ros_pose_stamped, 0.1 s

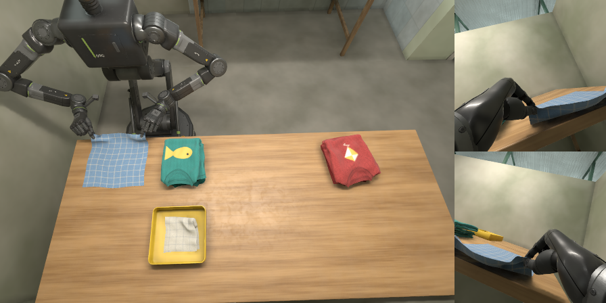R 372 -132 50, 72 47 -50, 57 0 82, 0, tips 15 39 125, 17 50 125, 6 45 63, -10 43 56, -22 42 51. L 372 109 51, 72 -47 -51, -57 0 -82, 0, tips 14 -40 126, 16 -53 126, 6 -45 63, -10 -43 56, -22 -42 51. Base. Camera 956 496 1074, -42 1 -91, 4 100 -1
right_pose: {position: {x: 0.3715, y: -0.1317, z: 0.0503}, orientation: {x: 0.529, y: 0.687, z: 0.469, w: 0.166}}
right_gripper: {position: 0.0000}
right_thumb: {thumb_x: 0.0148, thumb_y: 0.0388, thumb_z: 0.1251}
right_index: {index_x: 0.0173, index_y: 0.0498, index_z: 0.1252}
right_middle: {middle_x: 0.0063, middle_y: 0.0452, middle_z: 0.0625}
right_ring: {ring_x: -0.0100, ring_y: 0.0429, ring_z: 0.0558}
right_little: {little_x: -0.0219, little_y: 0.0416, little_z: 0.0507}
left_pose: {position: {x: 0.3722, y: 0.1086, z: 0.0510}, orientation: {x: -0.529, y: 0.688, z: -0.468, w: 0.165}}
left_gripper: {position: 0.0000}
left_thumb: {thumb_x: 0.0144, thumb_y: -0.0395, thumb_z: 0.1262}
left_index: {index_x: 0.0163, index_y: -0.0532, index_z: 0.1261}
left_middle: {middle_x: 0.0063, middle_y: -0.0449, middle_z: 0.0626}
left_ring: {ring_x: -0.0101, ring_y: -0.0431, ring_z: 0.0558}
left_little: {little_x: -0.0219, little_y: -0.0418, little_z: 0.0509}
base: {forward: 0.0000, left: 0.0000, turn_left: 0.000}

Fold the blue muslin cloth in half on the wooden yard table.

right_pose: {position: {x: 0.3944, y: -0.1317, z: 0.0716}, orientation: {x: 0.544, y: 0.692, z: 0.453, w: 0.144}}
right_gripper: {position: 0.0003}
right_thumb: {thumb_x: 0.0168, thumb_y: 0.0617, thumb_z: 0.1158}
right_index: {index_x: 0.0209, index_y: 0.0291, index_z: 0.1158}
right_middle: {middle_x: 0.0063, middle_y: 0.0445, middle_z: 0.0627}
right_ring: {ring_x: -0.0100, ring_y: 0.0425, ring_z: 0.0558}
right_little: {little_x: -0.0214, little_y: 0.0412, little_z: 0.0512}
left_pose: {position: {x: 0.3955, y: 0.1086, z: 0.0721}, orientation: {x: -0.542, y: 0.693, z: -0.453, w: 0.146}}
left_thumb: {thumb_x: 0.0176, thumb_y: -0.0661, thumb_z: 0.1164}
left_index: {index_x: 0.0216, index_y: -0.0286, index_z: 0.1152}
left_middle: {middle_x: 0.0063, middle_y: -0.0447, middle_z: 0.0627}
left_ring: {ring_x: -0.0100, ring_y: -0.0427, ring_z: 0.0558}
left_little: {little_x: -0.0214, little_y: -0.0417, little_z: 0.0510}
base: {forward: 0.0001, left: 0.0001, turn_left: 0.000}
